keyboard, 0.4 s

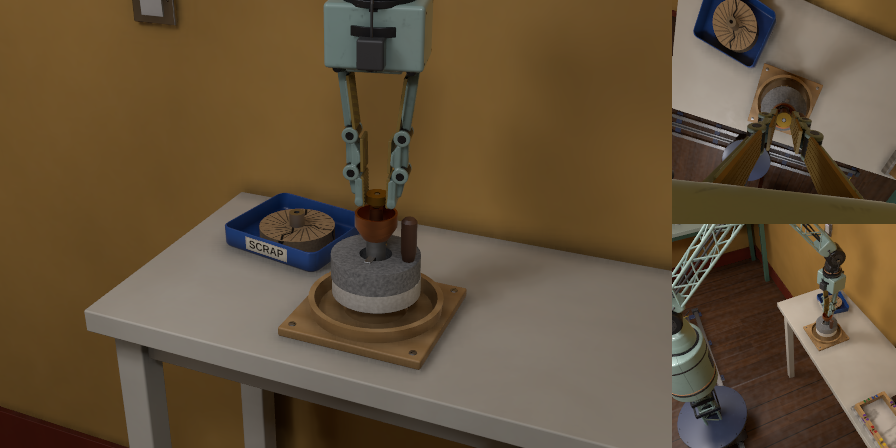R 49 466 1067, 0 100 0, 98 0 -22, 27. Camera 661, 0 44 90, 100 1 0

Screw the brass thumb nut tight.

> z15
